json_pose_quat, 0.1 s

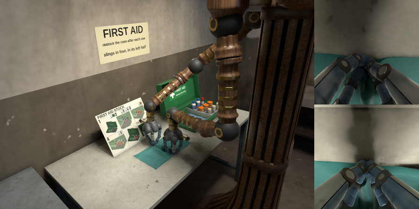R 592 115 823, -3 1 -100, -77 -64 2, 3, tips 0 -10 184, 10 0 184, 1 12 182, -14 -1 182. L 413 128 822, 2 0 -100, -65 76 -2, 8, tips 0 6 182, 13 2 182, 0 -21 179, -17 0 181. Base. Camera -231 1122 1678, 56 -73 -40, -81 -59 -5
{"right": {"position": [0.592, 0.115, 0.823], "rotation": [0.003, 0.905, -0.426, -0.014], "gripper": 0.003, "thumb": [0.000, -0.010, 0.184], "index": [0.010, 0.000, 0.184], "middle": [0.001, 0.012, 0.182], "ring": [-0.014, -0.001, 0.182]}, "left": {"position": [0.413, 0.128, 0.822], "rotation": [0.010, -0.344, 0.939, -0.005], "gripper": 0.008, "thumb": [0.000, 0.006, 0.182], "index": [0.013, 0.002, 0.182], "middle": [0.000, -0.021, 0.179], "ring": [-0.017, 0.000, 0.181]}, "base": [0.000, 0.000, 0.000]}

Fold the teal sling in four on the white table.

{"right": {"position": [0.592, 0.113, 0.819], "rotation": [0.005, 0.905, -0.426, -0.018], "gripper": 0.000, "thumb": [0.000, -0.001, 0.180], "index": [0.002, 0.000, 0.180], "middle": [0.000, 0.009, 0.179], "ring": [-0.003, 0.000, 0.180]}, "left": {"position": [0.415, 0.128, 0.817], "rotation": [0.013, -0.344, 0.939, -0.007], "gripper": 0.000, "thumb": [0.000, 0.002, 0.180], "index": [0.001, 0.000, 0.180], "middle": [0.000, -0.021, 0.178], "ring": [-0.013, 0.000, 0.179]}, "base": [0.000, 0.000, -0.001]}
